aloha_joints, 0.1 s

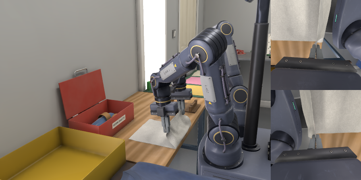R joints -27 19 11 118 -18 62 -41, 298 -59 81, -11 -1 -99, 99 0 -11, 2. L joints 13 7 33 124 -23 65 -56, 295 170 83, -12 0 -99, -99 0 12, 2. Torso joints 422. Camera -61 1112 560, 45 -85 -28, -89 -46 -4
[0.226, 0.129, 0.574, 2.172, -0.395, 1.136, -0.978, 0.02, -0.464, 0.330, 0.185, 2.064, -0.312, 1.084, -0.714, 0.02, 0.422]

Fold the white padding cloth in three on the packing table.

[0.225, 0.157, 0.563, 2.178, -0.440, 1.082, -0.955, 0.00, -0.460, 0.353, 0.171, 2.068, -0.345, 1.040, -0.707, 0.02, 0.422]
